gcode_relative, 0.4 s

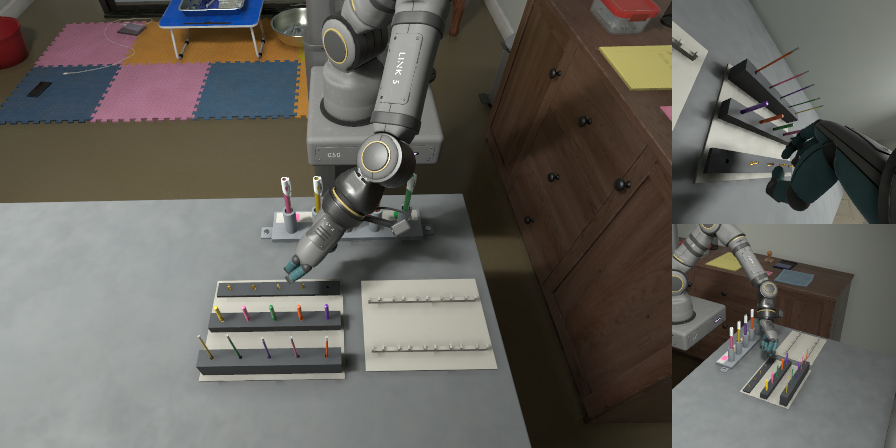R 498 -91 57, -16 -34 -93, 77 -63 10, 6, tips 15 26 91, 15 53 92, 5 36 62. Base. Camera 839 -30 602, -62 -1 -79, 0 100 -2

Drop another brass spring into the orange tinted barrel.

G91 G1 X3.4 Y-5.2 Z-16.9 A0.0 B0.0 C0.0 S6.7
